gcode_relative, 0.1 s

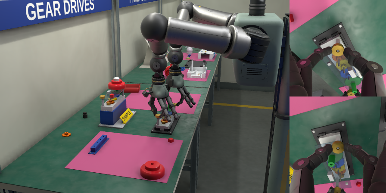R 405 -80 82, 0 0 -100, -99 16 0, 18, tips 0 -19 144, 23 94 137, 0 17 146, -23 94 137. L 447 89 83, 0 0 -100, 84 -55 0, 19, tips 0 20 145, 23 -94 137, 0 -17 146, -23 -91 138. Base. Camera 115 1469 642, 26 -91 -32, -96 -27 -1

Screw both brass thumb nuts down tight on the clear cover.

T1 G91 G1 X0.0 Y0.0 Z0.0 A0.0 B0.0 C-6.7 S3.5
T2 G91 G1 X0.0 Y0.0 Z0.0 A0.0 B0.1 C-6.9 S3.1
T2 M100 (ring) 0.0 2.3 1.3
